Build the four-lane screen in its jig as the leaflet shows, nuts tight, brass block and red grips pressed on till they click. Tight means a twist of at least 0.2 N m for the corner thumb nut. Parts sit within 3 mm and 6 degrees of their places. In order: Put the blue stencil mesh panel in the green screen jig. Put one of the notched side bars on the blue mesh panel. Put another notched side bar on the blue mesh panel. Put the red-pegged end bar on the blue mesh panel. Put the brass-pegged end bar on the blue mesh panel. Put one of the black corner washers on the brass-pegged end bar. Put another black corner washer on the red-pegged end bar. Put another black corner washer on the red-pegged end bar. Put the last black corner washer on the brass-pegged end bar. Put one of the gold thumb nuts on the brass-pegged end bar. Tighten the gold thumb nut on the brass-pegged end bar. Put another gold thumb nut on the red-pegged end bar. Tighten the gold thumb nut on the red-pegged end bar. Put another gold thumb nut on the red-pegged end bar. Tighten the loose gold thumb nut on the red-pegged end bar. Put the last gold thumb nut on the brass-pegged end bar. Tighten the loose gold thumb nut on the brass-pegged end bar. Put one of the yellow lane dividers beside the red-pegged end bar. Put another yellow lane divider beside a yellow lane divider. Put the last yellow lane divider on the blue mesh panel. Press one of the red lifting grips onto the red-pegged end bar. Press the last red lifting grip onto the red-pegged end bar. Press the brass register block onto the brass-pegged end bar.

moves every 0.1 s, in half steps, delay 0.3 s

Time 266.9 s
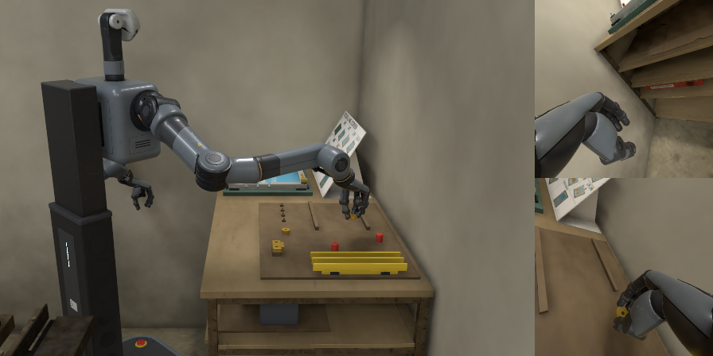C519 R565660638501600500579499561018t517529624i525562625m506565625r487541558e462615595 L372707771501600501431501428030t517476624i526430625m506430625r487459566e298597783

R432496610501476502500
R433496609501476502500
R435496611501474502500
R435496611501474502500
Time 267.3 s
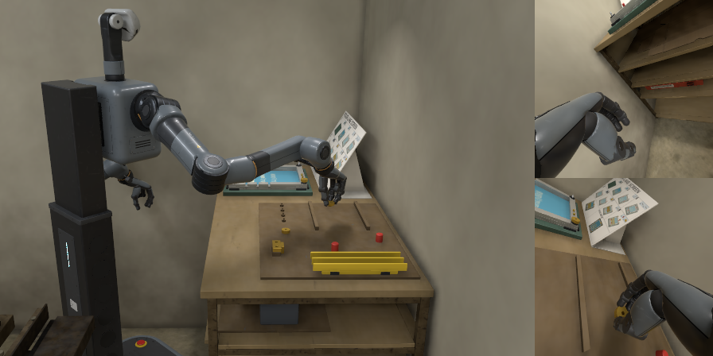C519 R550659663501600500567500574018t517529624i525562625m506565625r486543556e460617595 L372707771501600501431501428030t517476624i526430625m506430625r487459566e298597783

R432498610501476502500
R431498609502474499500
R433498609502474499500
R433498609501474502500
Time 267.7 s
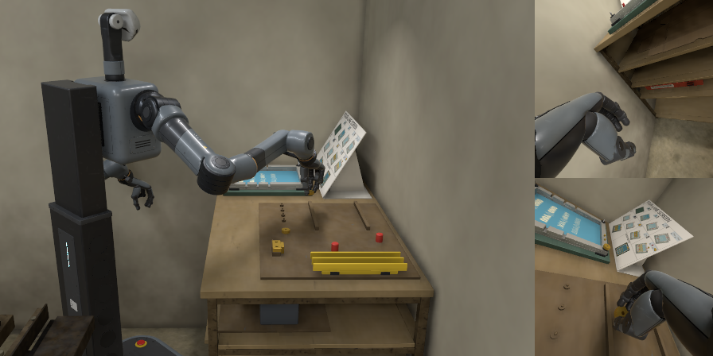C519 R534658690500600500550500586018t517529624i525562625m506565625r486543556e466619602 L372707771501600501431501428030t517476624i526430625m506430625r487459566e298597783

R432498610501474502500
R433500609501476502500
R433500609501476502500
R432498608502476499500
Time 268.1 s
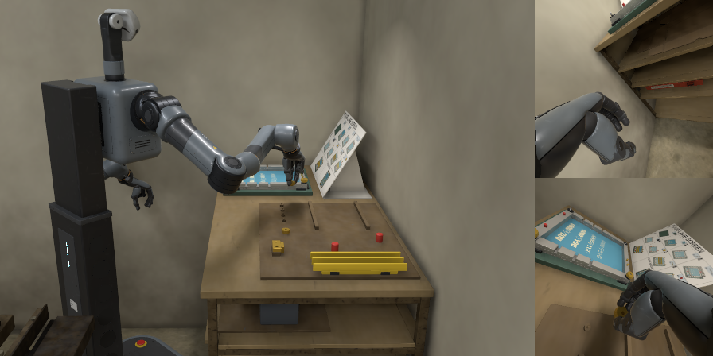C519 R521658711500600500535500594018t517529624i525562625m506565625r486543556e471622610 L372707771501600501431501428030t517476624i526430625m506430625r487459566e298597783

R432498608502476499500
R433500609503476500500
R432498610503476500500
R432500610500476500500
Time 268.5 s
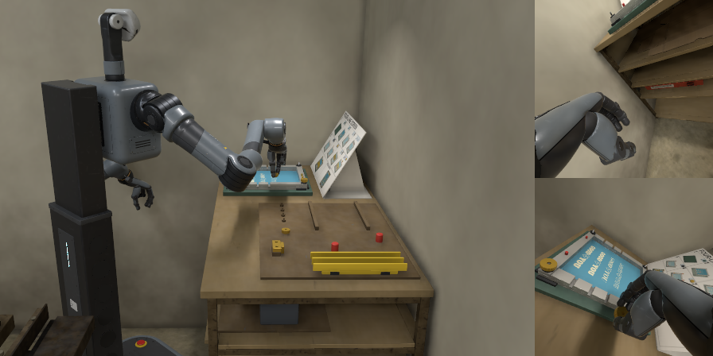C519 R506658735500600500517500599018t517529624i525562625m506565625r486543556e478626628 L372707771501600501431501428030t517476624i526430625m506430625r487459566e298597783

R433500609500478500500
R432500608503480500500
R432500608503480500500
R432500608502480499500
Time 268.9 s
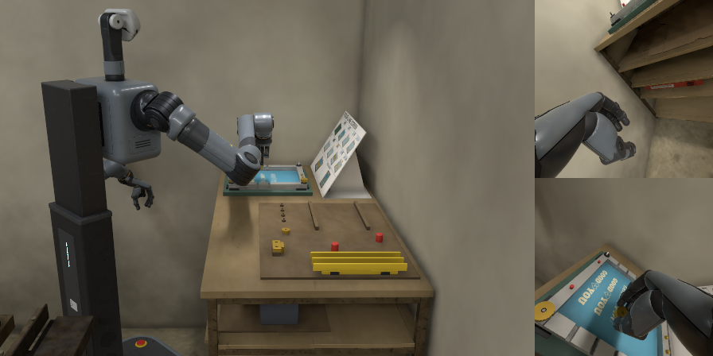C519 R491658760500600499498501600018t517529624i525562625m506565625r486543556e480628650 L372707771501600501431501428030t517476624i526430625m506430625r487459566e298597783

R435502608502480499500
R439504600501482502500
R446506586501486502500
R465514559503490500500
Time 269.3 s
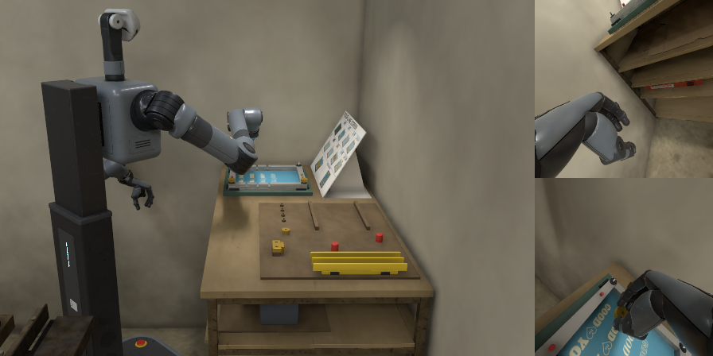C519 R477659784500600499483501598018t517529624i525562625m506565625r486543556e477626673 L372707771501600501431501428030t517476624i526430625m506430625r487459566e298597783

R482518529503492500500
R496512508
R501504502
R502502499
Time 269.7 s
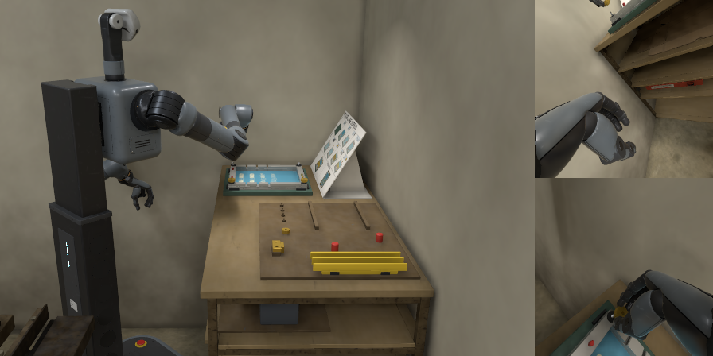C519 R465661803499600499470501596018t517529624i525562625m506565625r486543556e469620693 L372708771501600501431501428030t517476624i526430625m506430625r487459566e298597783

hold
hold
hold
R502504499
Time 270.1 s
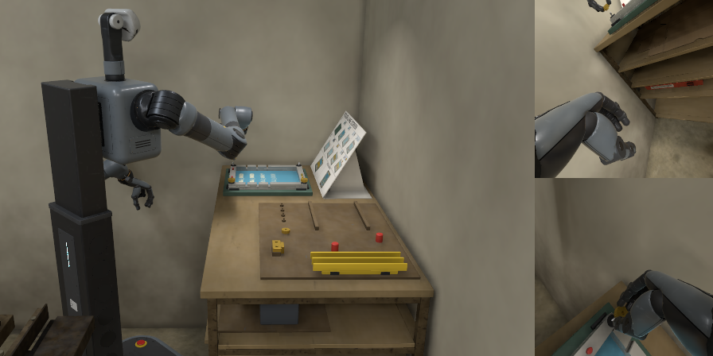C519 R464662804499600500469500595018t517529624i525562625m506565625r486543556e468620693 L372707771501600501431501428030t517476624i526430625m506430625r487459566e298597783

R502508496503500500500
R500508497
R500506497
R502504499
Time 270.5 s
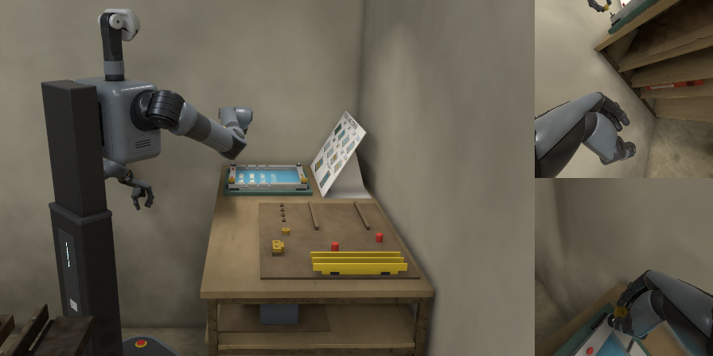C519 R464663804499600500470500595018t517529624i525562625m506565625r486543556e468620693 L372707771501600501430501428030t517476624i526430625m506430625r487459566e298597783

hold
R500500500
hold
Rt503513497m500493497
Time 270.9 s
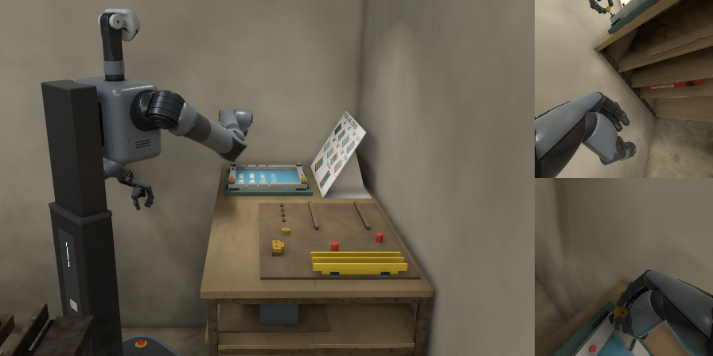C519 R465664803499600501469499595018t517529624i525562625m506565625r486543556e468622692 L372707771501600501431501428030t517476624i526430625m506430625r487459566e298597783

R500502500
R500506500
R500510500
R499510498
R499510498t501514496m500495498
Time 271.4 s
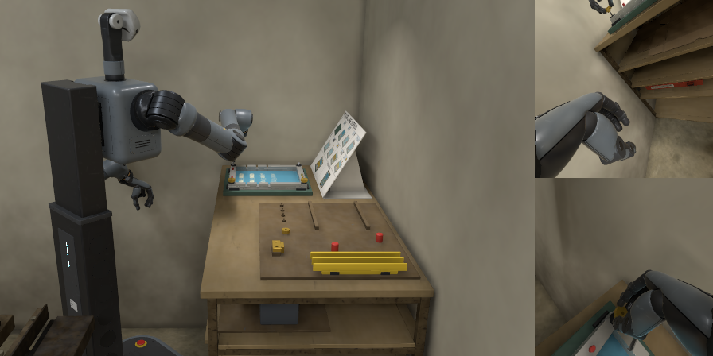C519 R465664803499600501470499595018t518529624i525562625m506564624r486543556e468622692 L372707771501600501431501428030t517476624i526430625m506430625r487459566e298597783

R500508500
R500508500
hold
hold
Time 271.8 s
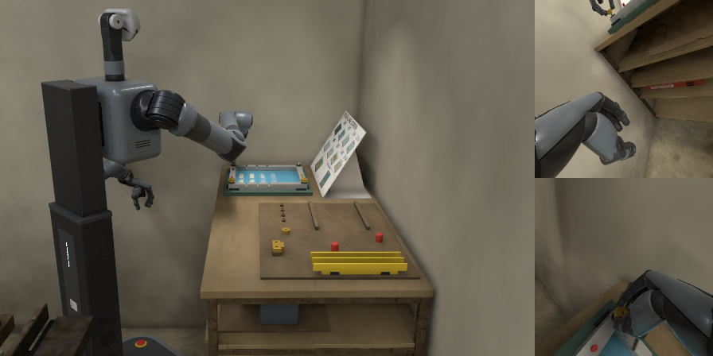C519 R465667803499600501470499595017t518529624i525562625m506564624r486543556e468622692 L372707771501600501431501428030t517476624i526430625m506430625r487459566e298597783

R498504501500528500500
R498504501500556500500
R498504501500580500500
R498504504500598500500
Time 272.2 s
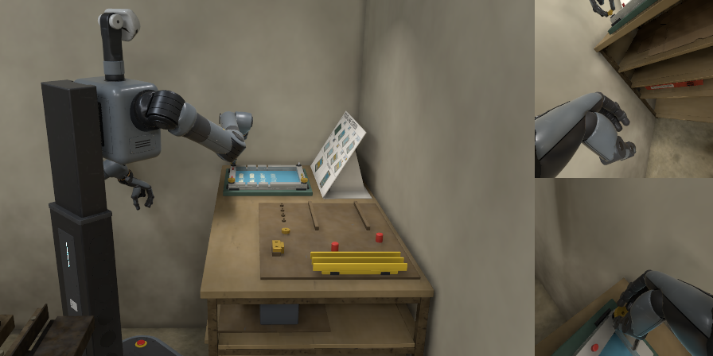C519 R465667803499600501477499597017t517529624i525562625m506564624r486543556e467623691 L372707771501600501431501428030t517476624i526430625m506430625r487459566e298597783

R498504504499606498500e465512520
R498504504500600497500e479486535
R500504503500564497500
R500504500502524499500
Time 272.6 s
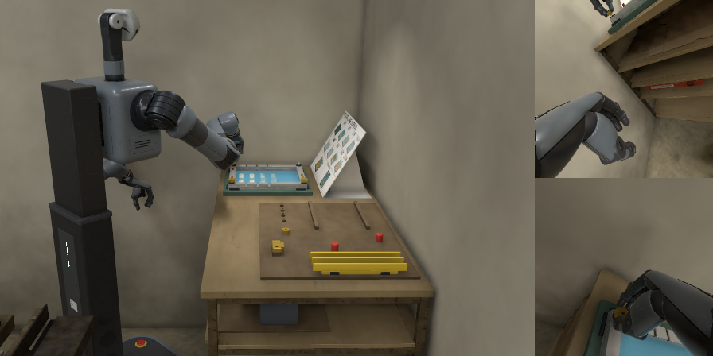C519 R465667804499600501534500594017t517529624i525562625m506565624r486543556e462629690 L372707771501600501431501428030t517476624i526430625m506430625r487459566e298597783

hold
hold
R498502501t501510498i500495499m500495499
Rt500503499i500498499m500498499
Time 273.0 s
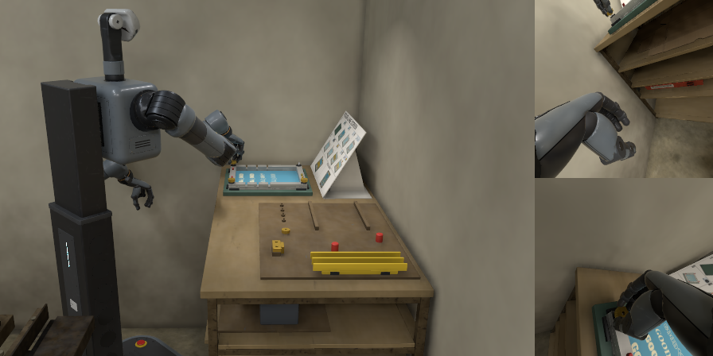C519 R465667804501600501567499574017t517529624i525562625m506565624r486543556e459627695 L372707771501600501430501428030t517476624i526430625m506430625r487459566e298597783

Rt500499500i500501500m500501500
R500502500t500499500i500501500m500501500
Rt501498500i500502500m500502500
Rt500498500i500503500m500502500
Rt500495500i501507500m500506500r500499502
Rt500493500i501510500m500508500r500499505
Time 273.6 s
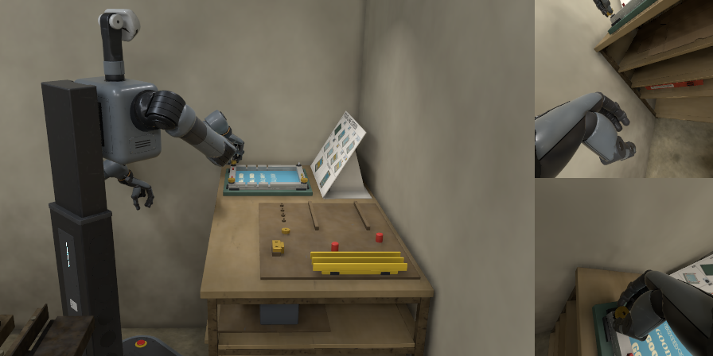C519 R464668804501600501567499574021t516528624i525563625m506567624r486543556e459627695 L372708771501600501431501428030t517476624i526430625m506430625r487459566e298597783

Rm500505500r500499505
Rr500499505
Rr500499505
R502500509498498501500r500499504
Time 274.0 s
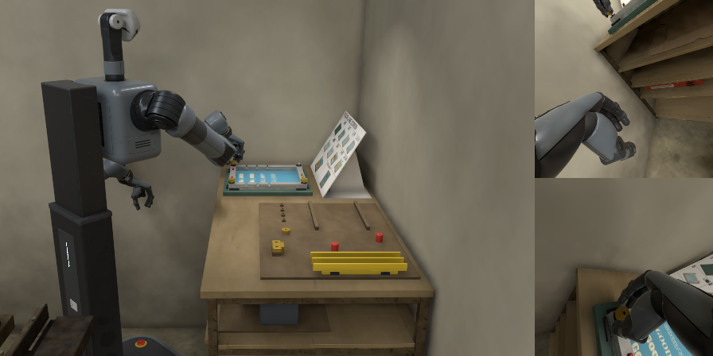C519 R464668804501600501567499574034t516522624i526571625m506573624r487542560e459627695 L372707771501600501431501428030t517476624i526430625m506430625r487459566e298597783

R503504523498496501500r500499503
R502504532498494501500
R504502530498492501500
R511500527500492500500r500500501
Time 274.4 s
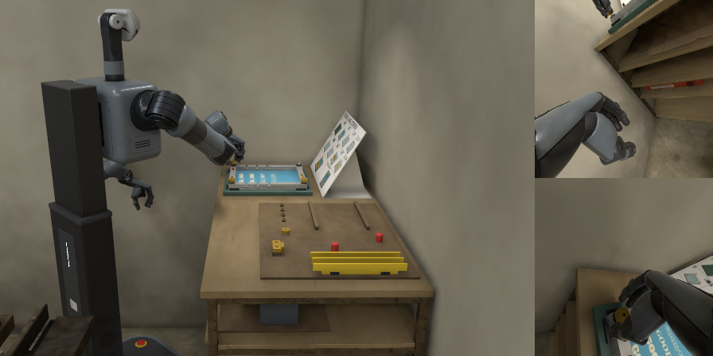C519 R465668805500600501566499575038t516520624i526574625m506574624r487541565e459627696 L372707771501600501431501428030t517476624i526430625m506430625r487459566e298597783

R519498521502492499500
R523500513503492500500t500504499
R526500507501492502500
R527500499500492500500t497505499
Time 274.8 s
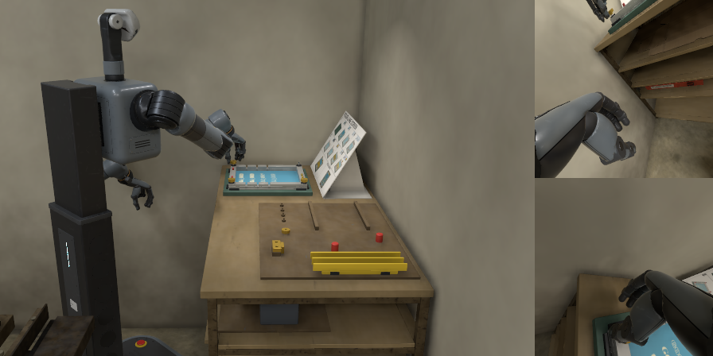C519 R466668812500600499562501578041t518516624i526574625m506574624r487540567e456623701 L372707771501600501431501428030t517476624i526430625m506430625r487459566e298597783

R528502490499492498500
R523502481500492500500t494500500
R516504472500492500500e529510472
R505504471500492500500t495494501
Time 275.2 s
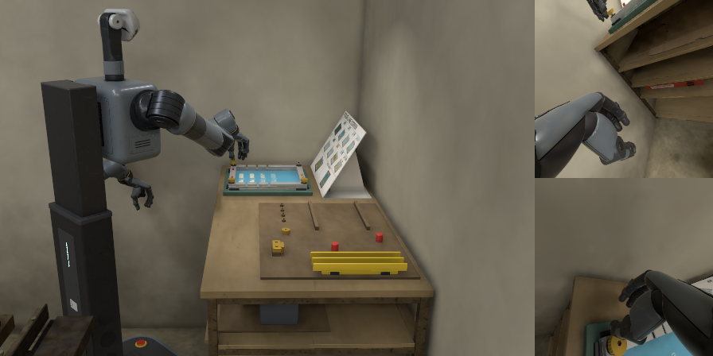C519 R471668814500600500557500582034t520524623i526574625m506574624r487540567e457621702 L372708771501600501431501428030t517476624i526430625m506430625r487459566e298597783

R493504472500492500500t496491501
R484502477500492500500t498490501
R478502482498492501500t500490501
R473500491498490501500t502492501
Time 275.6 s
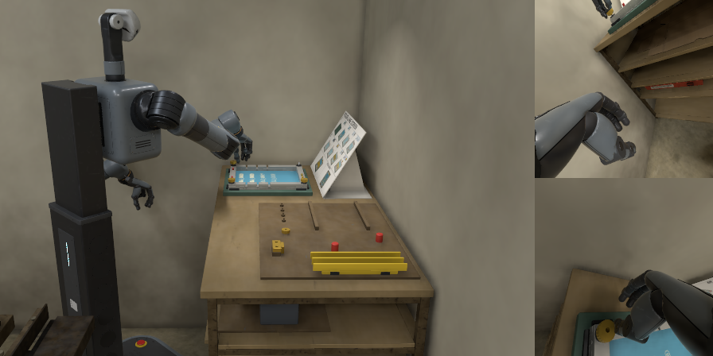C519 R473668809500600500553500585031t515527622i526574625m506574624r487540567e462622698 L372708771501600501430501428030t517476624i526430625m506430625r487459566e298597783

R473502498500492500500t503496501
R475502507500492500500t504499501
R480500513500492500500t503502500
R485498517500492500500t502504500
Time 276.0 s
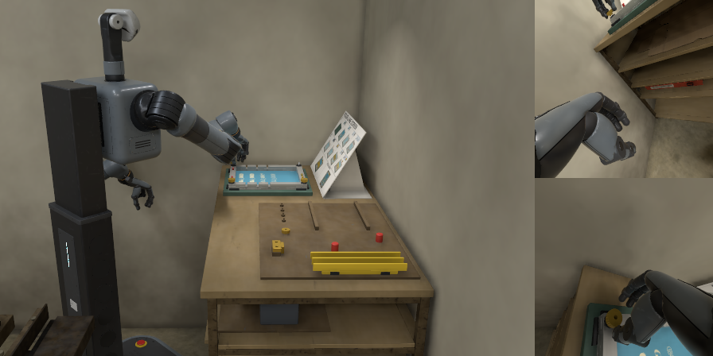C519 R468668806500600500547500588043t513515624i526574625m506574624r487540567e463625694 L372707771501600501430501428030t517476624i526430625m506430625r487459566e298597783

R493500521500492500500t502506499
R500500523500494500500t501506499
R506498523500494500500t501507499
R515500522500492500500t500508499
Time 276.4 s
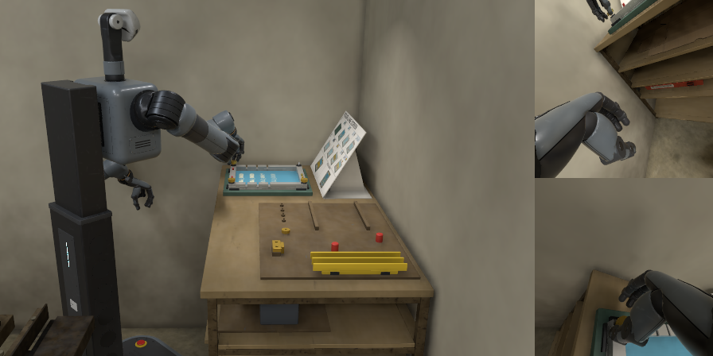C519 R464668809500600500541500591043t517514624i526574625m506574624r487540567e462624696 L372707771501600501431501428030t517476624i526430625m506430625r487459566e298597783

R522500515502492499500t499508499
R526500507502492499500t497507500
R530500496500492500500t496504500
R529502485500492500500t495501500
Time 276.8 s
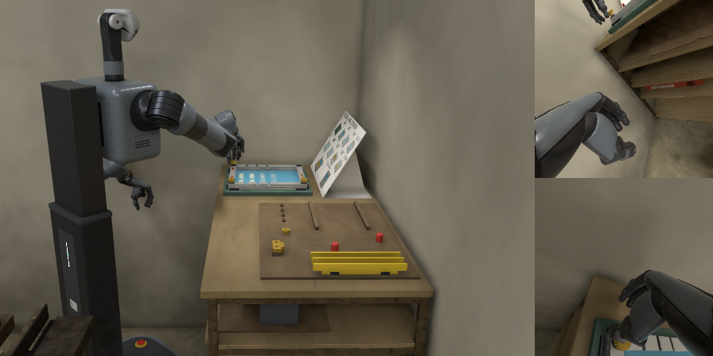C519 R465668814500600500536500593039t520518623i526574625m506574624r487540567e460621700 L372707771501600501431501428030t517476624i526430625m506430625r487459566e298597783

R521504478500492500500t495497500
R512504473500492500500t495494501
R502502473500492500500t496491501
R493504475498492501500t498489501
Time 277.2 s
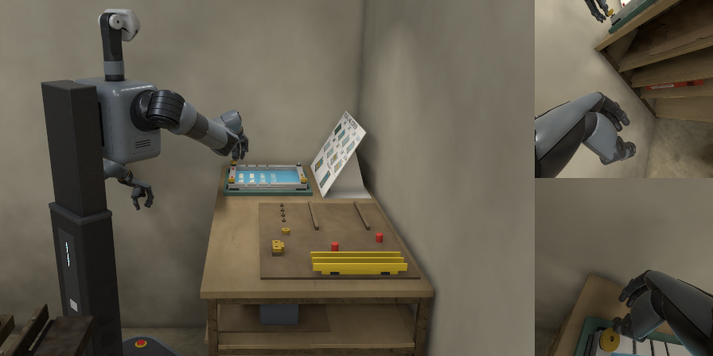C519 R470668813500600500531500595029t518528622i526574625m506574624r487540567e461620700 L372708771501600501431501428030t517476624i526430625m506430625r487459566e298597783

R484502477498492501500t500488501
R478502482500492500500t502490501
R473500491501492502500t504493501
R472500500500492500500t504497501
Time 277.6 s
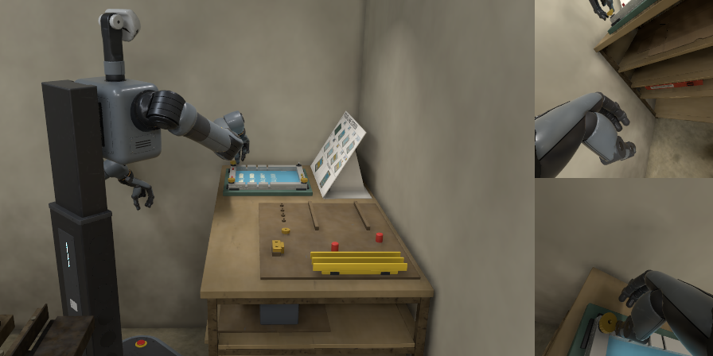C519 R471668808500600500525500597034t513523623i526574625m506574624r487540567e465622695 L372708771501600501430501428030t517476624i526430625m506430625r487459566e298597783

R475500507500492500500t504500501
R480500513500492500500t503503500
R488500517498494501500t501505500
R493500521500494500500t500506499
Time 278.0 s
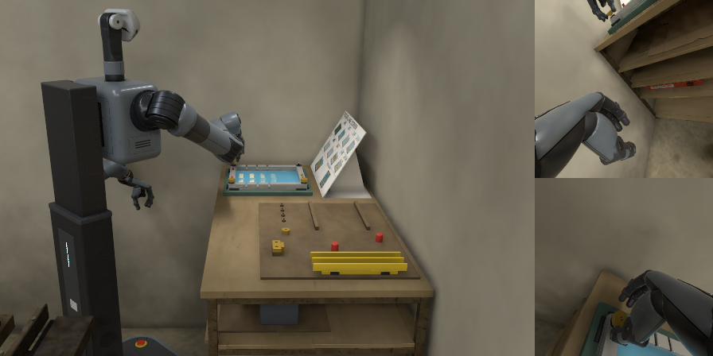C519 R465668807500600500519500598044t516514624i526574625m506574624r487540567e465624693 L372707771501600501430501428030t517476624i526430625m506430625r487459566e298597783

R500500523500492500500t499506499
R507500522500492500500t499507499
R516498520502492499500t498507499
R523500513502492499500t497506499
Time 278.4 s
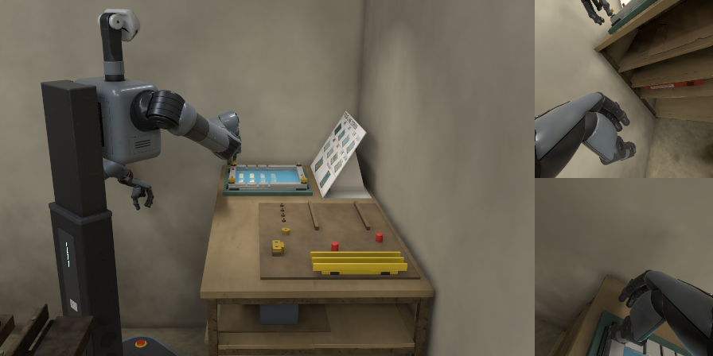C519 R462669811500600500514500599043t518515624i526574625m506574624r487540567e463622697 L372707771501600501431501428030t517476624i526430625m506430625r487459566e298597783

R528500503500492500500
R528502493500492500500t496501500
R528502483500492500500t496498500
R520504477500492500500t496495501e522500480
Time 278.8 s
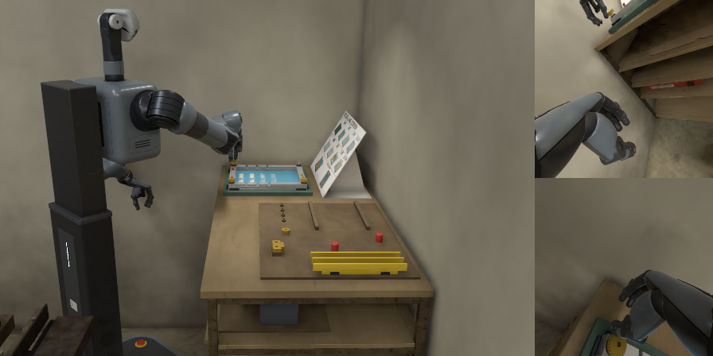C519 R464668815500600500508500600034t519524623i526574625m506574624r487540567e462619701 L372708771501600501431501428030t517476624i526430625m506430625r487459566e298597783

R512504473500492500500t497491501
R500504472498492501500t498489502
R490504472498492501500t500487502
R483502478500492500500t502488502
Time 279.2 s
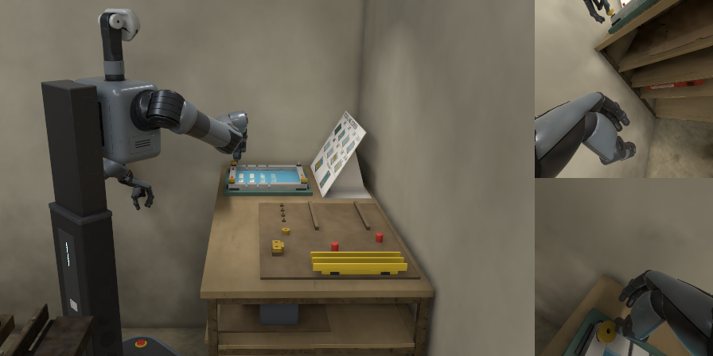C519 R469668812500600500502500600029t515529622i526574625m506574624r487540567e464618699 L372708771501600501431501428030t517476624i526430625m506430625r487459566e298597783

R476502483500492500500t504492501
R475500491500492500500t504497500
R476500501500492500500t503500500
R476502509498492501500t501504500
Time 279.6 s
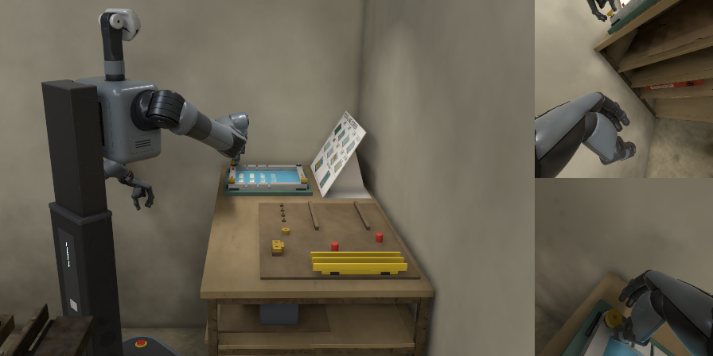C519 R467669807500600500496500600042t514515624i526574625m506574624r487540567e468619694 L372707771501600501430501428030t517476624i526430625m506430625r487459566e298597783

R483500514498492501500t500505500
R486498518500492500500t500507499
R493498523502494499500t500508499
R501500524500494500500t499508499
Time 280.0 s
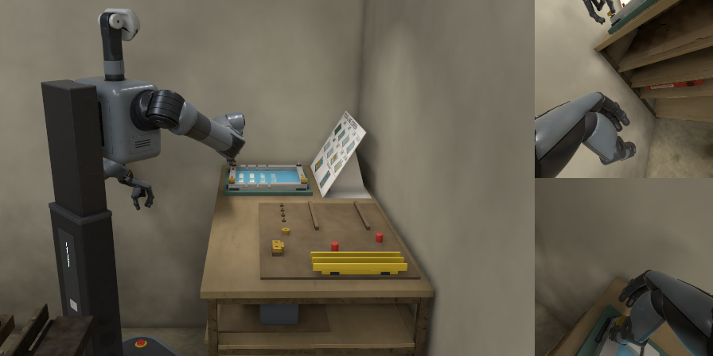C519 R462669808500600500489500599044t517513624i526574625m506574624r487540567e467620694 L372707771501600501430501428030t517476624i526430625m506430625r487459566e298597783

R511500524500492500500t499508499
R519500518500492500500t498506499
R526500510502492499500t496504499
R528502500502492499500t496500500
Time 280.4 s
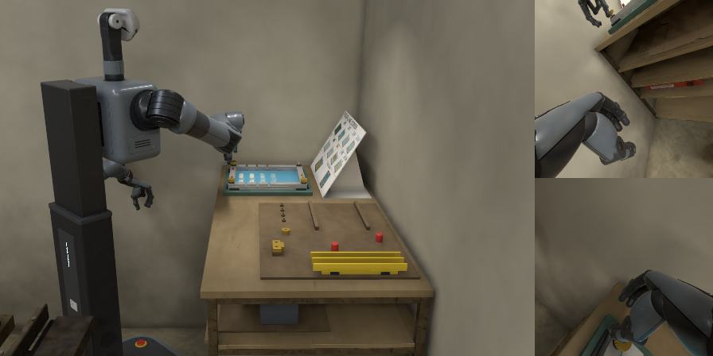C519 R460669813499600499483500599037t520520623i526574625m506574624r487540567e463616701 L372707771501600501431501428030t517476624i526430625m506430625r487459566e298597783

R528502490500492500500t495497500
R526502482500492500500t496494501
R520504477500492500500t497491501
R510504471500492500500t498489502
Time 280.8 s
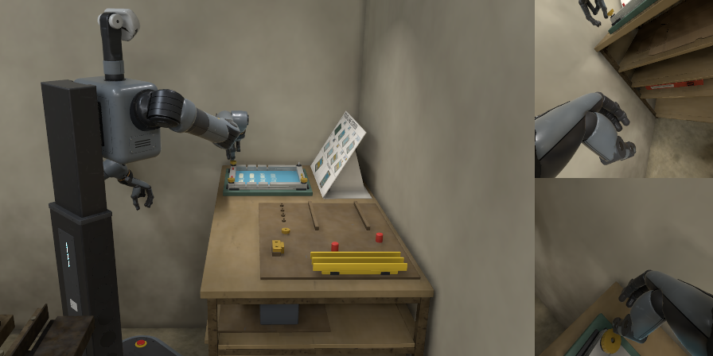C519 R464668814500600500477500597029t518528622i526574625m506574624r487540567e463614703 L372708771501600501431501428030t517476624i526430625m506430625r487459566e298597783

R501504469498492501500t500487502
R490502472498492501500t502487502
R481500479500492500500t504491501
R483500488500494500500t505496501
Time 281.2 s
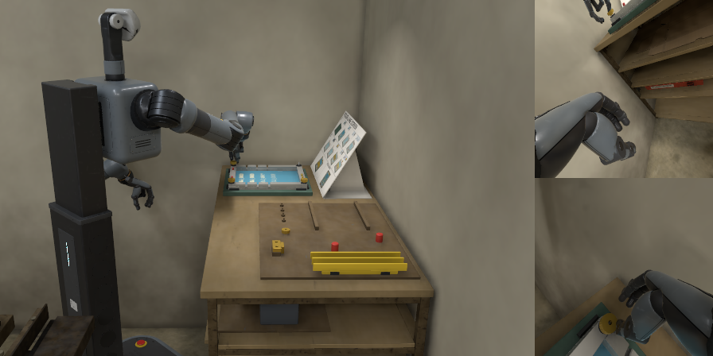C519 R467668810500600500472500596033t512525623i526574625m506574624r487540567e465615700 L372708771501600500430501428030t517476624i526430625m506430625r487459566e298597783

R492502493t503501500
R497500500t501504500
Rt500505499
R502498499t500505499
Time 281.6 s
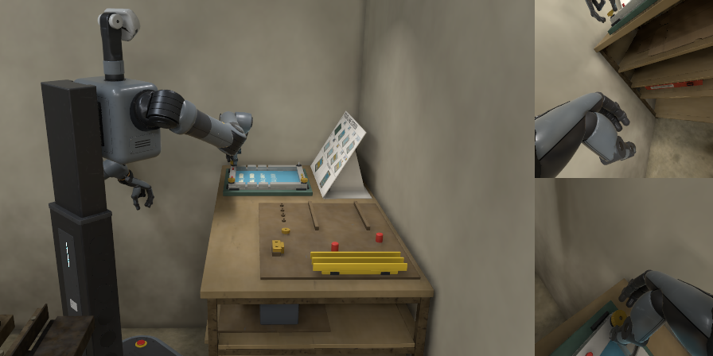C519 R464669806500600500467500595044t516513624i526574625m506574624r487540567e468617696 L372707771501600501430501428030t517476624i526430625m506430625r487459566e298597783

Rt500505499
Rt499505499
Rt499505500
hold
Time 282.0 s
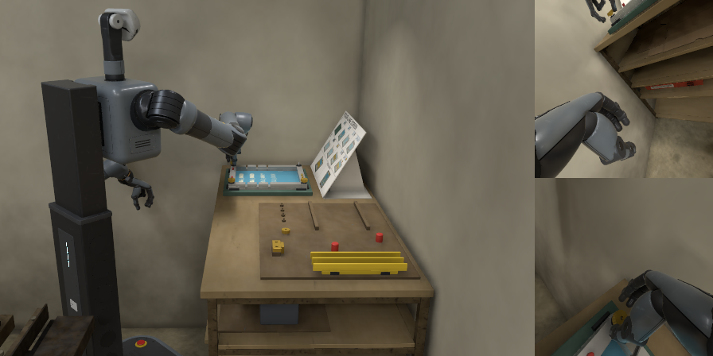C519 R464669806500600500468500595041t517517623i526574625m506574624r487540567e468617695 L372707771501600501430501428030t517476624i526430625m506430625r487459566e298597783

R496500501t500506500
R487500503500498500500
R479500506501496502500t500506499
R476500511501494502500t500507499
R480500516t501507499
R483500521500496500500t501509499
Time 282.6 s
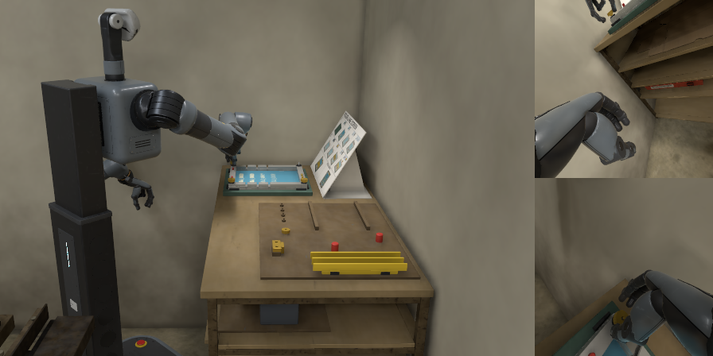C519 R463669806499600500467500594040t516517624i526574625m506574624r487540567e467618696 L372707771501600501430501428030t517476624i526430625m506430625r487459566e298597783

R491500525502496499500
R501500527502496499500t499509499
R511500524500494500500t498506499
R519500518t497502499
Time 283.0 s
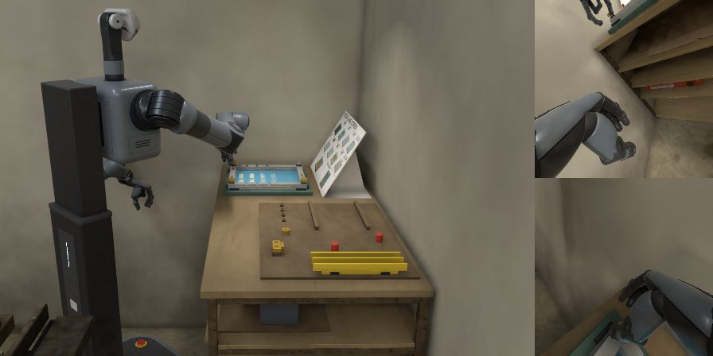C519 R459669808499600500464500593040t518517624i526574625m506574624r487540567e465617698 L372707771501600501430501428030t517476624i526430625m506430625r487459566e298597783

R522500508500496500500t497498500
R523500500500496500500t497496500
R524502491499496498500t497494501
R524502486499496498500t498491501
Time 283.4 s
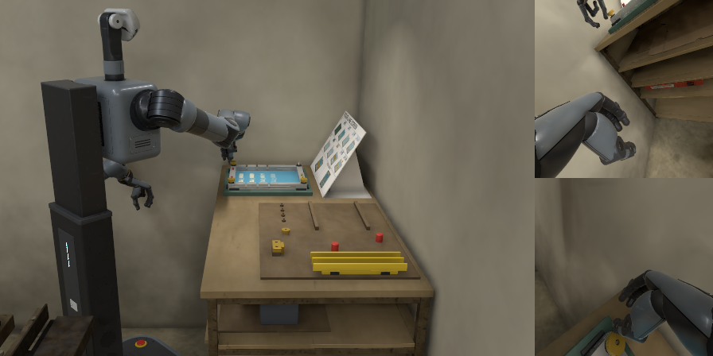C519 R460669814499600500461500592030t518527622i526574625m506574624r487540567e461613705 L372708771501600501431501428030t517476624i526430625m506430625r487459566e298597783

R521502481500496500500t499489502
R513504477500496500500t500487502
R503504472500496500500t501487502 L502498499
R493502472500496500500t503489501
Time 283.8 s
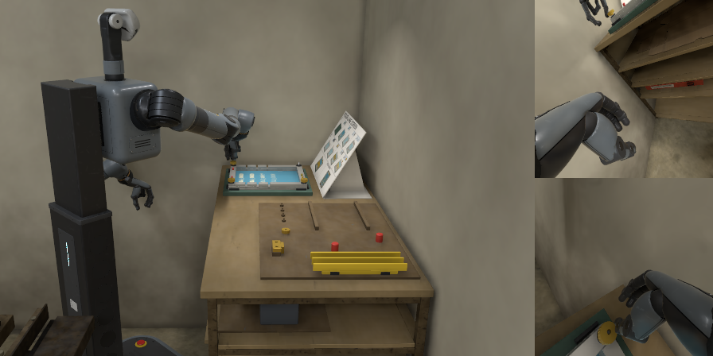C519 R464668813499600500458500591029t515529622i526574625m506574624r487540567e461611705 L372708771501600501431501428030t517476624i526430625m506430625r487459566e298597783

R485500478500496500500
R482500484500496500500t502500500e516508482
R480502491500496500500t501505500
R479502496500496500500t500506500 L500500500
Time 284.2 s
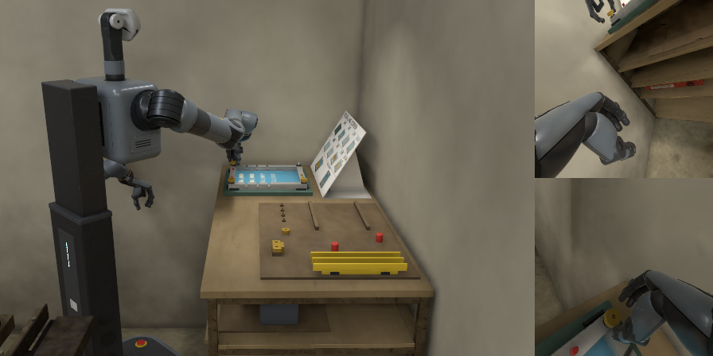C519 R466669808499600500456500590042t515515624i526574625m506574624r487540567e465614700 L372707771501600501430501428030t517476624i526430625m506430625r487459566e298597783

R478500505498496501500
R477498510498496501500t500506499
R481498518500496500500t501507499
R486500524500496500500t501508499
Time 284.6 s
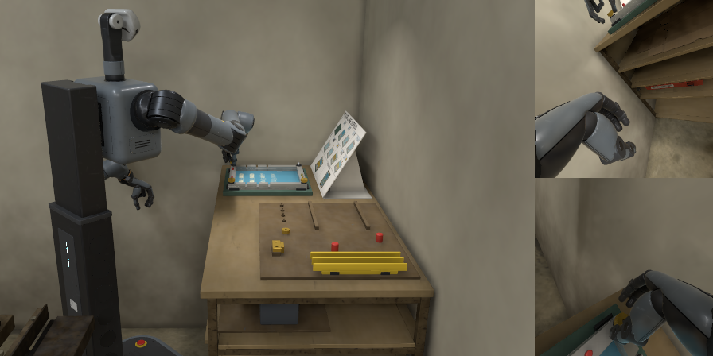C519 R462669806500600500453500588043t517515624i526574625m506574624r487540567e467616697 L372707771501600501430501428030t517476624i526430625m506430625r487459566e298597783

R494498528503494500500t500509499 L498502501
R506498526t498508499
R516500520500496500500t496506499
R521500514500496500500
